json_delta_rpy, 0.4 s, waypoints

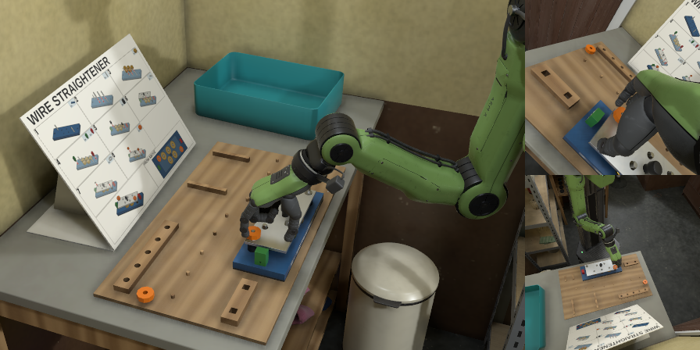R 468 -196 81, -1 0 -100, 99 -15 -1, 37, tips 15 17 124, 12 94 124, 7 44 74, -10 40 66. Base. Camera 569 703 808, -8 -83 -55, -100 8 2

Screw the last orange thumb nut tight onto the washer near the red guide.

{"arm": {"position": {"x": -1.1, "y": -0.4, "z": 5.7}, "rotation": {"roll": -0.3, "pitch": -0.3, "yaw": -1.2}, "grip": 0.30, "thumb": {"thumb_x": 0.1, "thumb_y": 0.8, "thumb_z": 0.0}, "index": {"index_x": 3.1, "index_y": -16.6, "index_z": 1.5}, "middle": {"middle_x": 0.0, "middle_y": 0.1, "middle_z": -0.1}, "ring": {"ring_x": 0.0, "ring_y": 0.0, "ring_z": 0.1}}, "base": {"forward": -0.2, "left": 0.0, "turn_left": 0.0}}
